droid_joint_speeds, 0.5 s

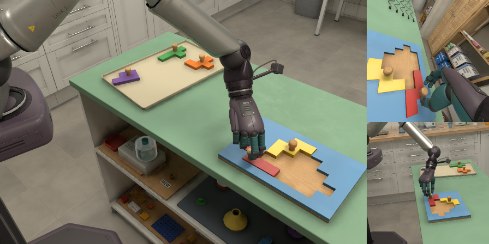R joints 18 59 -4 74 137 -56 -60, 558 -307 55, 1 -1 -100, -37 -93 1, 30, tips 15 24 124, 24 69 126, 7 69 125, -10 41 61, -22 39 55. Torso joints 728. Base. Camera 88 -777 676, 39 67 -63, 85 -53 -4

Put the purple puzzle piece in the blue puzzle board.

[-0.17, -0.33, 0.05, 0.45, -0.20, 0.19, 0.01, 0.68, 0.000, 0.000, 0.000, 0.000, 0.000, 0.000, 0.000, 0.000, 0.000, 0.000, 0.000, 0.006, -0.001, 0.001, 0.005, 0.000, 0.000, 0.000, 0.000]
